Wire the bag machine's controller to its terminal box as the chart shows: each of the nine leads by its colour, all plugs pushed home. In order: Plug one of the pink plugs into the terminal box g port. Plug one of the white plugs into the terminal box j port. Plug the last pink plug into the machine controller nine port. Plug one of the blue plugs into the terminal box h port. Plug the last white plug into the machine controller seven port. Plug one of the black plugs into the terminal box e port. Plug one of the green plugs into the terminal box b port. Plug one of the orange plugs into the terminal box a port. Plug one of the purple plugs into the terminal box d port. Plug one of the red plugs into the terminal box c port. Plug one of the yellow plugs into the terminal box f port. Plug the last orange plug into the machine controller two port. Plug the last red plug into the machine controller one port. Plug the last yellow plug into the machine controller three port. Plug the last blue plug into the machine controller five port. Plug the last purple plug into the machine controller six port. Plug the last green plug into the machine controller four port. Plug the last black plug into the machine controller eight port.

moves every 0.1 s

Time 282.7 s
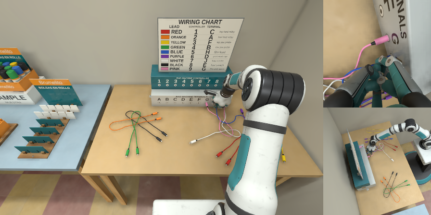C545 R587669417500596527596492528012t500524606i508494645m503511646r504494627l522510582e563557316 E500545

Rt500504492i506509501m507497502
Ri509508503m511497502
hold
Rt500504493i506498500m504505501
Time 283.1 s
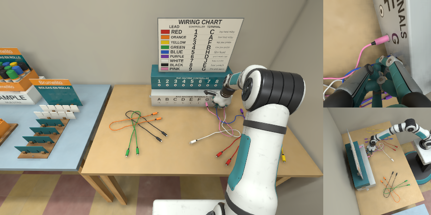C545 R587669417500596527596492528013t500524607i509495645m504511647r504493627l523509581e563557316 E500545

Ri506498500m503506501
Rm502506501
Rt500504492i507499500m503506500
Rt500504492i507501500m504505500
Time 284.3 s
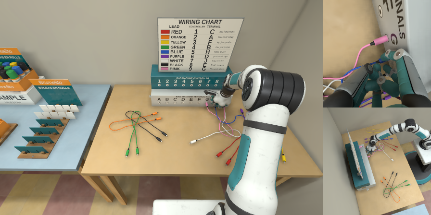C545 R587669418500596528595491529022t500523609i526491644m513522648r504493626l523509581e563557316 E500545

Ri498501502m502500499
Ri500500502m502500500
R500500496501500500500i501500502
R500500489502500500500m501500500
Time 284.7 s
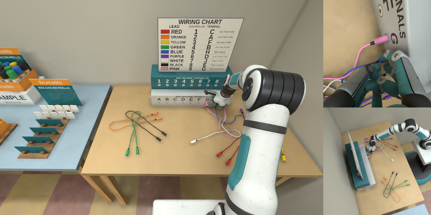C545 R587670417500596528595491529023t500524608i525491647m515521647r504493627l522509581e563557316 E500545

R499501487503500500500
R498504491503500500500
R499507497502500500500
R500505502
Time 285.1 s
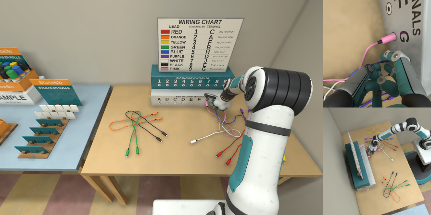C545 R587672414500595532595490528023t500524609i525491647m515522647r504493626l523509581e562555313 E500545

R500501503501500500500
hold
hold
hold
Ri494503500m496494501
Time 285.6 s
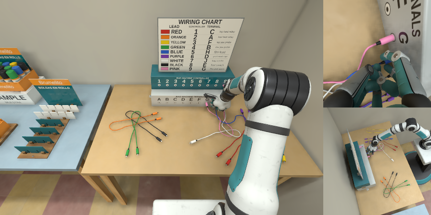C545 R587672415500595532595490528023t500524608i525491647m515522647r504493627l522509581e562555314 E500545

hold
Ri494503500
Ri494503500m496494500
Ri494503500m497494500
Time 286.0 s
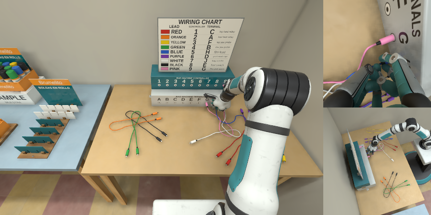C545 R587672415500595532595490528019t500524609i519493648m511516648r504493626l523509581e562555314 E500545

Ri494503500m497494500
Ri494504500m497494499
Ri494504499m497494499
R500500499i494505499m497494499
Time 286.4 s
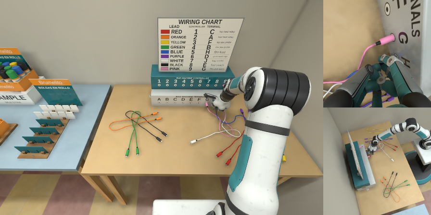C545 R587672415500595532595490528016t500524607i515495649m509513649r504493627l522509581e562555314 E500545

Ri495505499m497493499
Ri494506499m497492497
Ri493506497
R501499499
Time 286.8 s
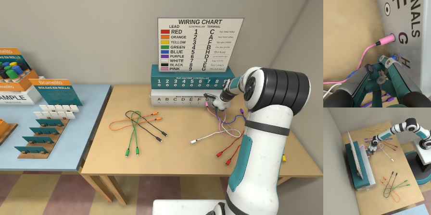C545 R587672415500595533595490528015t500524609i514495651m507513650r504493626l523509581e562555314 E500545

R501497502
R501496504
R501495506
R501495508
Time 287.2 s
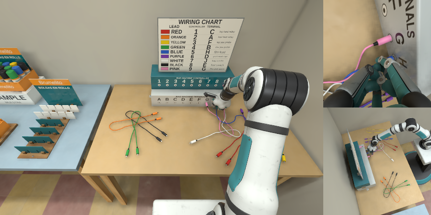C545 R587671417500595532595490528013t500524607i509493648m503511649r504493627l522510581e563556315 E500545

R500495510t500504492i500507499m503494499
R500495510t500504492i501508499m504494499
R501496509t500504493
Rt500504492
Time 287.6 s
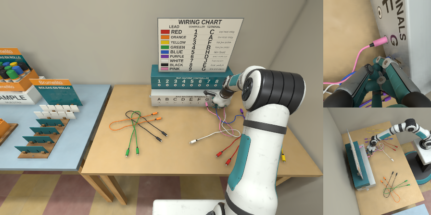C545 R587670419500595531595490528011t500524608i504490646m498508646r504493626l523509581e563557317 E500545

Rm507497501r507493489
Rt500504492i503511501
Rr506493489
hold
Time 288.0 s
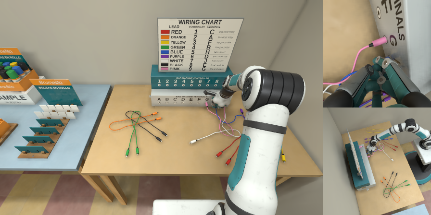C545 R587670419500595531595490528010t500524607i504490647m497507645r504493626l523510581e563557317 E500545

Rt500504493
Rt500504493r506493489
Rr506493489
hold
Rt500504492
R501499504
R502499504
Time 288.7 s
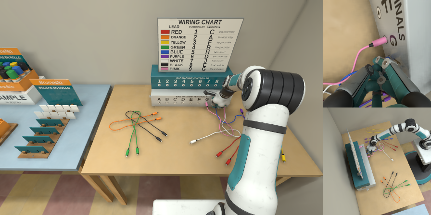C545 R587670419500595532595490528010t500524607i504490647m497507645r504493626l523510581e563557317 E500545

R503499505t500504493
Rt500504493
Ri502511499
Ri501511499
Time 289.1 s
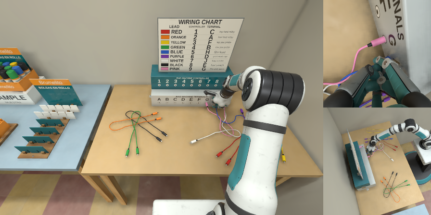C545 R588670420500595532595490528010t500524607i505490647m498508646r504494626l523510581e563558317 E500545

hold
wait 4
R501499499
R500499495
R500499493
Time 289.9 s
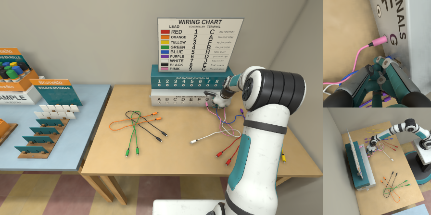C545 R587671419500595532595490528011t500524606i507491648m501509647r504494627l522510581e563557316 E500545

R500499492t500503492
R500499493i497508498m501494498
R500499494t500504493i494506496m498492496
Ri492506495m496490495
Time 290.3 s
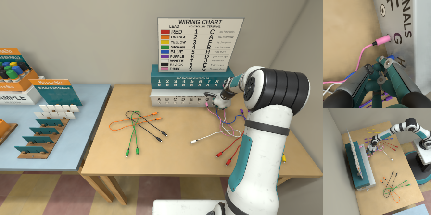C545 R587671416501595533595490528014t500523607i512494650m506511649r504493626l523509581e562555314 E500545

Ri491506495
Rm495490495
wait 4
Ri507499501m504505501
Rm505505501
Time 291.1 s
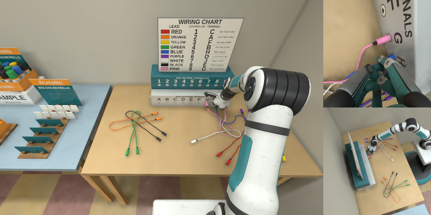C545 R587671416500595533595490528013t500524608i512493650m505511649r504493626l523509581e562555314 E500545

hold
Rt500504492i505500500m505504500
Ri499500499m501501500
Ri499501498m500500499
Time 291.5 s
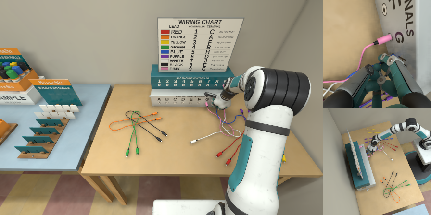C545 R587671416500595532595490528018t500524607i518493650m510516650r504493627l523510581e562555314 E500545

Ri498501498
Rt500504493i499501499
hold
Rt500504493
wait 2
R500490493
R500480486499500500500
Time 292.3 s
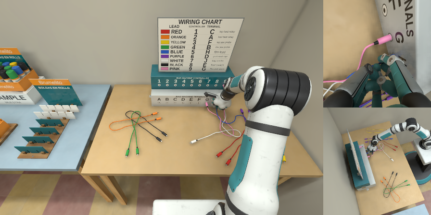C545 R587669415500595532595490528017t500524609i516493649m509515649r504493626l523509581e562554312 E500545

R500477477498500500500m501500499
R500481471497500500500i502500499m502501499
R500486475497500500500i503500499m503502499
R500490482497500500500i504500499m502502499
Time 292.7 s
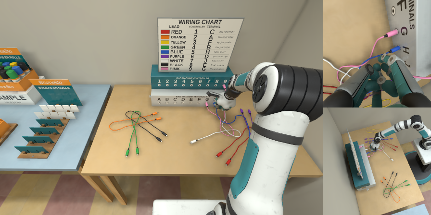C545 R587661405501596529595491528018t500524607i517494648m511515648r504493626l523509581e560547304 E500545

R501495491i502500499
R501498496
hold
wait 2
Rr506493489
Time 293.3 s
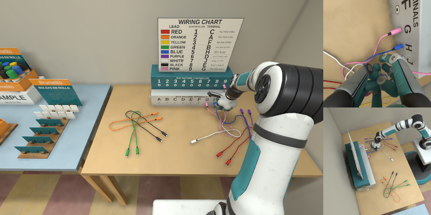C545 R587660402501596528595491529019t500524608i519494647m512517647r504493626l523509581e560546302 E500545

hold
hold
R496500494501493500500
R491501489501485500500
R487501484501478501500
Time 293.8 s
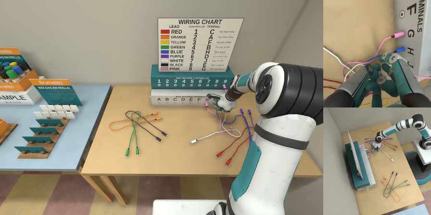C545 R585660400498596528592491539019t500524608i519494647m512517647r504493626l523509581e560545301 E500545

R484502481501473501500
R483503479501470500500
R482503479501469501500
R481502480501468501500
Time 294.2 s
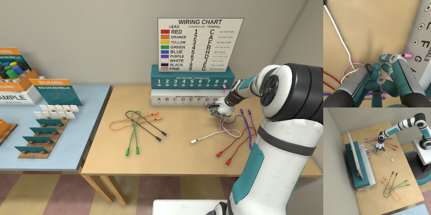C545 R577662392485595526567491574019t500524609i519494647m512517647r504493626l523509581e559543297 E500545

R482502480501468501500
R481503480501469501500
R481503481501469502500
R480503482501468502500
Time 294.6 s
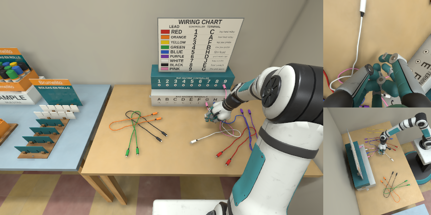C545 R568663383473595517525490596019t500524608i519494647m512517647r504493626l523509581e559542295 E500545

R480503482500468502500
R479502482500469501500
R480502482500470501500
R481502483500472502500
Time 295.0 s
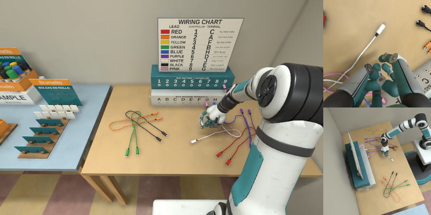C545 R559665375466594503478489597019t500524609i519494647m512517647r504493626l523509581e557543296 E500545

R483502486500476502500
R488502490500482501500
R491501492499487500500
hold
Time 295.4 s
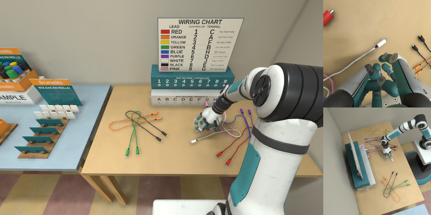C545 R552666370465593492451489587019t500524607i519494647m512517647r504493627l523509581e555543298 E500545

R499499498500498501500
hold
hold
hold
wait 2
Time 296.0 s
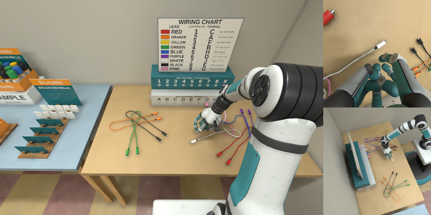C545 R552666370465593492450489586019t500524609i519494647m512517647r504493626l523509581e555543298 E500545

R500507493500498499500
R499515487500496499500
R498520485500496500500
R499521486500496500500
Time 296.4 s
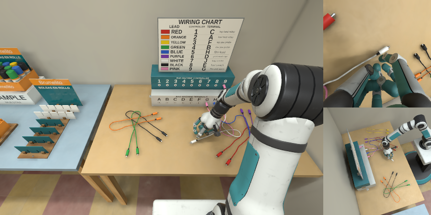C545 R552671366466593490446489583019t500524608i519494647m512517647r504493626l523509581e556544299 E500545

R500518491500497500500
R500513496
R500507499
hold
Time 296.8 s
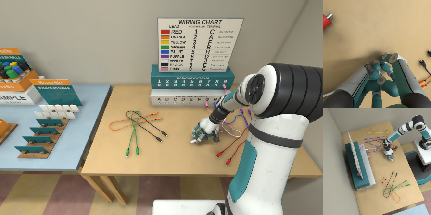C545 R551678364466593489444489582019t500524609i519494647m512517647r504493626l523509581e556546302 E500545

hold
Ri499501499m499498499
Ri494502500m496494500
Ri494502500
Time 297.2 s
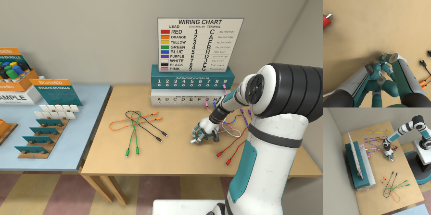C545 R551678364466593489444489582019t500524607i519494647m511516647r504493626l523509581e556546302 E500545

Ri494502500m496494500
Ri494503499m497494500
Ri494503499m497493499
Ri494504499m496491497
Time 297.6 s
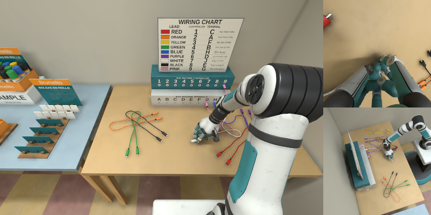C545 R551677364466593489444489582015t500524609i513495648m507512649r504493626l523509581e556545302 E500545

Ri493506498m496490495
Ri493507496m499492496
Rt500504492i496508496m502495498
Ri501508498m506498499r506493489
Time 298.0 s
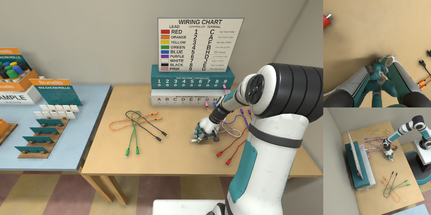C545 R551677364466593489444489582013t500524607i511495648m506510648r504493627l523510581e556545302 E500545

hold
hold
hold
hold
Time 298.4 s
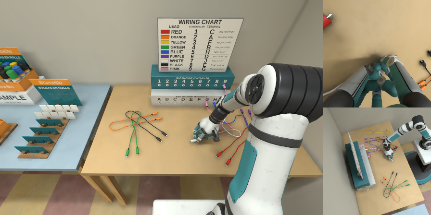C545 R551677364466593489444489582016t500524608i513497648m509512648r504493627l523509581e556546302 E500545

R500501499
hold
hold
R500498498
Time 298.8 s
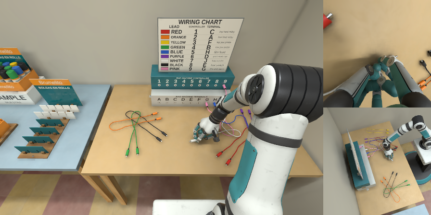C545 R551678364466593489444489582016t500524606i514497648m509512648r504493627l523510581e556546302 E500545

R500496498
R500492499
R500489499i496498497m496495498
R500486499t500504493i496496497m494492496
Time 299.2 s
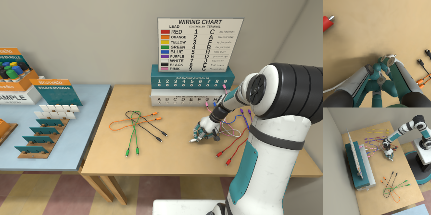C545 R551675364466593489444489582016t500524607i514497648m509512648r504493627l523509581e556544300 E500545

R501486499i496494497m492491495
R501489500i496497497m494491494
R501493500i498502499m497494496r506493489
Ri500508500m502498499
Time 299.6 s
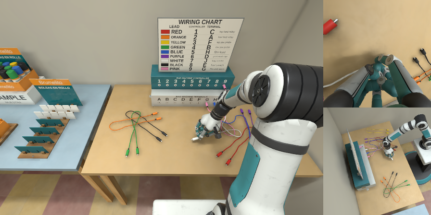C545 R551670364466593489444489582009t500524607i509490645m502505643r504493627l523509581e555543297 E500545

hold
R500499499
Rt500504492i500504500m506504503
Rt500504492i500505500m509505504
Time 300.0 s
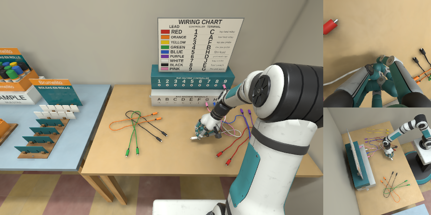C545 R551670364466593489444489582012t500524607i512495647m504509645r504493627l523510581e555543297 E500545

Rt500504493i499506499m512506505
Ri498506499m511504504
Ri496504498m506500501
Rt500504492i498499499m497497498
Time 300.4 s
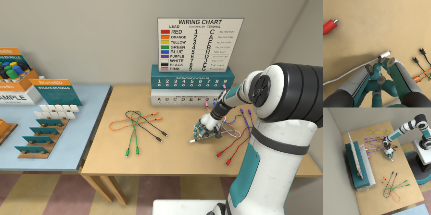C545 R551670364466593489444489582020t500524607i511501646m516514650r504493627l523510581e555543297 E500545

Rt500504492i500496500m492496497
R500498500m492496497
R500492505
R499486511
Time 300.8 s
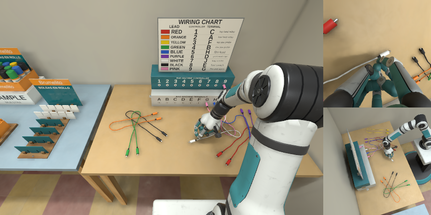C545 R551669365466593489444489582015t500524607i511497646m509511648r504493627l523510581e555543297 E500545

R499488515t500504493m498499499
R498494515
R499497509
hold
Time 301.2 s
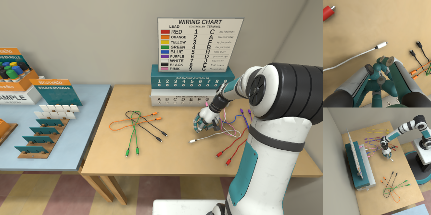C545 R550666371466593489444489582014t500524607i511496646m507511647r504493627l523509581e555544299 E500545

Rt500504492
Rt500504492
hold
hold
Rt500504493
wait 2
Rt500504492i506498500m504505500
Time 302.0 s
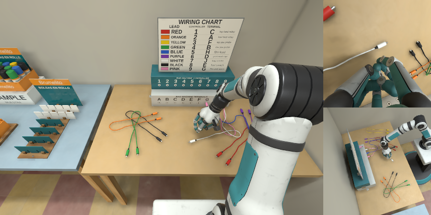C545 R551665371466593489444489582014t500524606i511496646m507511647r504493627l523510581e555544299 E500545

Rt500504492
Ri506498500m504505500
Ri505498501
Rt500504493
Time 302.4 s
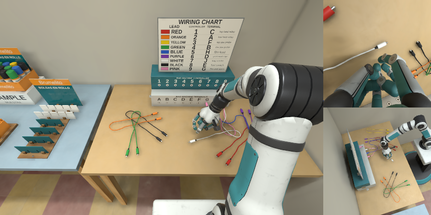C545 R551665371466593489444489582018t500524607i517494646m511516647r504493627l523509581e555544299 E500545

Rm501501500
Ri501500500
hold
Rr506493489
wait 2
R500507492500503500500
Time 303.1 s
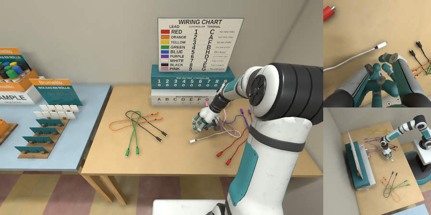C545 R551665371466593489444489582019t500524607i519494647m512517647r504493627l523509581e555544299 E500545

R500515485500505500500
R500520482501506500500
R500521484501505500500
R500518490500503500500
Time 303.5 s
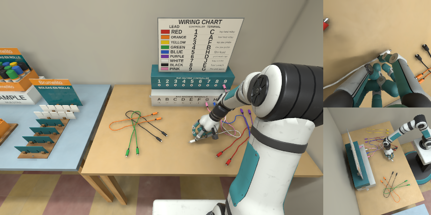C545 R550674364465593492451489586019t500524608i519494647m512517647r504492627l523509581e555544299 E500545

R500513496
R500507499
hold
hold
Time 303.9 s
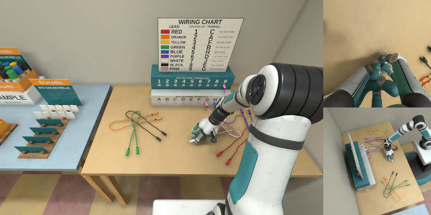C545 R550678363465593492451489587019t500524607i519494647m512517647r504493627l523509581e556545300 E500545

Ri494502500m496494500
hold
Ri494502500
Ri494503499m496494499
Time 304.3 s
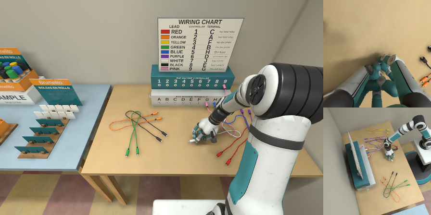C545 R550678363465593492451489587016t500524608i514495647m509513648r504492627l523509581e556545300 E500545

Ri494503499m497494499
R501500499i494504499m497493499
Ri494506498m497491497
Rt500504492i494507496m497490495
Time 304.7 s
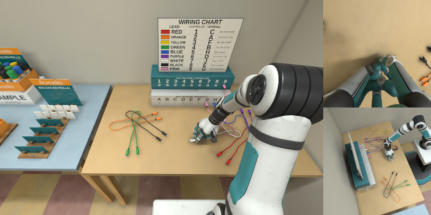C545 R550677364465593492451489587014t500524607i512495648m507511649r504493627l523509581e556545301 E500545

Rt500504492m499491496
Ri499507497m502494497
Rt500504493i502508498m505495498
Ri504508499m508497499
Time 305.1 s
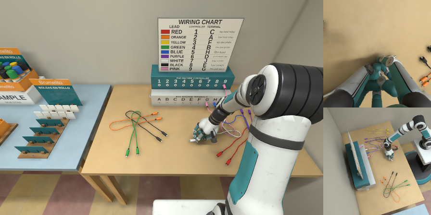C545 R550677364465593492451489587014t500524608i512496647m507511648r504492627l523509581e556545301 E500545

Ri504508498m508496499
R500498499i501508497m506495497
R500496499
R500492499
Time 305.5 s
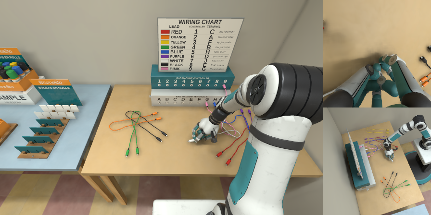C545 R550677363465593492451489587018t500524607i517498647m513513648r504493627l523510581e556544300 E500545

R500489499
R500487499
R501486499
R501489499
